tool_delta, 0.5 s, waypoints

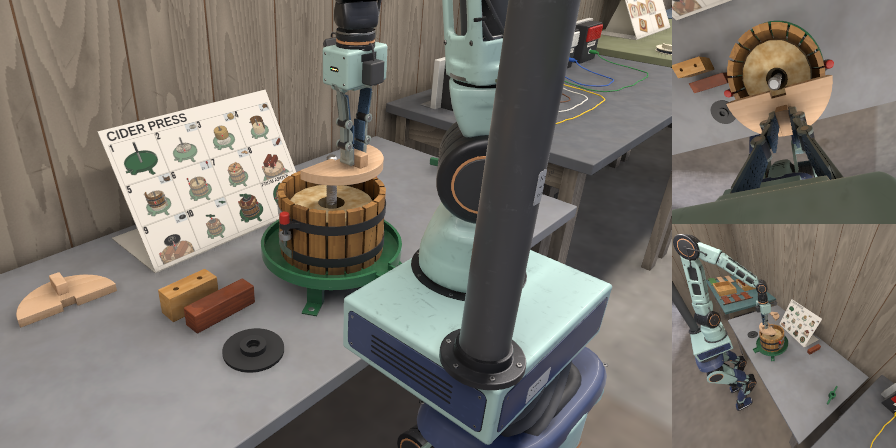R 34 390 957, 1 100 0, 71 0 70, 19. Base. Camera 671, 0 49 87, 100 -1 0

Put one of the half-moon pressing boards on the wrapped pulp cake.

R501498542500500499481 B500500500
